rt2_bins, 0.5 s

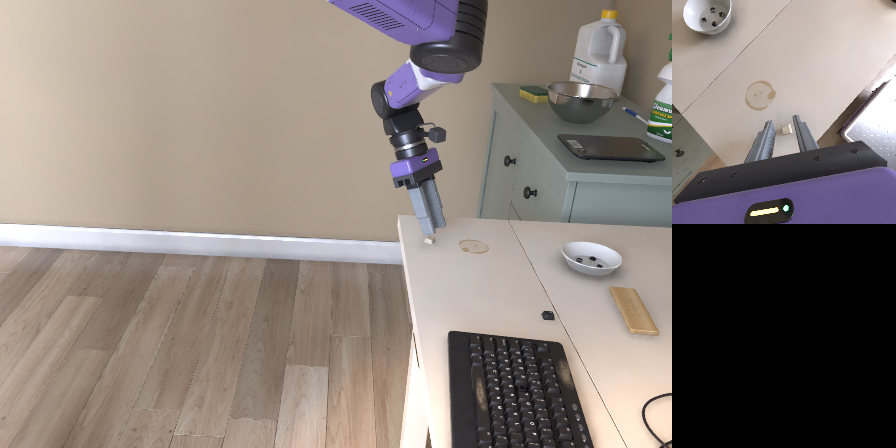R 638 441 38, 35 -25 -90, -58 -82 0, 32. Camera 442 -763 585, 0 91 -42, 100 2 4

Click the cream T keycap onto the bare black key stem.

0 129 127 119 128 128 130 197
